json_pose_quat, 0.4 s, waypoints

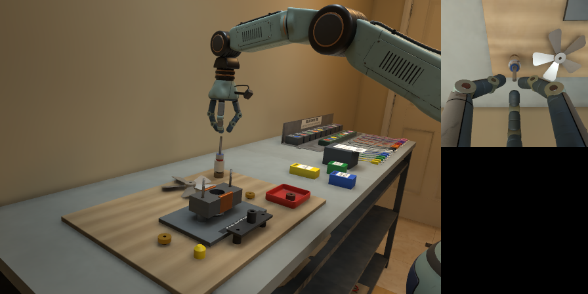R 650 -94 172, 0 -1 -100, 50 86 -1, 20, tips 0 -24 146, 13 7 145, -13 7 145. Base. Camera 44 697 353, 59 -77 -24, -78 -62 7
{"arm": {"position": [0.650, -0.094, 0.172], "rotation": [0.001, -0.261, -0.965, 0.004], "gripper": 0.020, "thumb": [0.000, -0.024, 0.146], "index": [0.013, 0.007, 0.145], "middle": [-0.013, 0.007, 0.145]}, "base": [0.000, 0.000, 0.000]}

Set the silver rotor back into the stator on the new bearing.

{"arm": {"position": [0.650, -0.094, 0.124], "gripper": 0.011, "thumb": [0.000, -0.021, 0.146], "index": [0.015, 0.009, 0.146], "middle": [-0.016, 0.009, 0.146]}}
